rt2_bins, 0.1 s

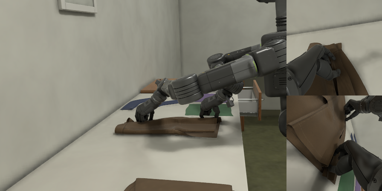R 340 14 800, 13 -42 -90, 96 29 0, 21, tips 15 22 124, 15 72 125, 6 43 74, -10 40 66, -22 39 59. L 635 135 799, 21 -27 -94, -79 -61 0, 21, tips 15 -22 124, 16 -72 125, 6 -44 75, -10 -40 66, -22 -39 60. Base. Camera -37 1315 1227, 48 -85 -21, -88 -48 -7

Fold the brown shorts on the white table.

0 128 128 127 128 128 128 201 128 128 128 128 128 128 128 128 128 128 128 128 128 128 128 128 128 128 128 128 128 198 127 128 129 128 128 128 128 128 128 128 128 128 128 128 128 128 128 128
